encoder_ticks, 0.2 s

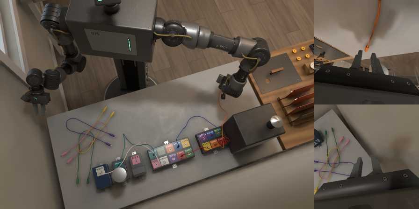R joints -3 1 12 138 60 -101 -68, 410 -380 163, 65 0 -76, 0 -100 0, 26. L joints 46 88 -112 107 -62 -20 91, 23 621 53, -54 19 -82, -34 -94 0, 26. Torso joints 844. Base. Camera 741 256 1489, -33 -2 -94, -13 99 2
2015,2059,2189,3615,2734,904,1273,26,2571,3054,774,3267,1346,1820,3078,26,844,0,0,2048

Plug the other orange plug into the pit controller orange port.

2015,2059,2188,3616,2733,904,1275,26,2542,3039,755,3239,1401,1818,3057,26,844,0,0,2048
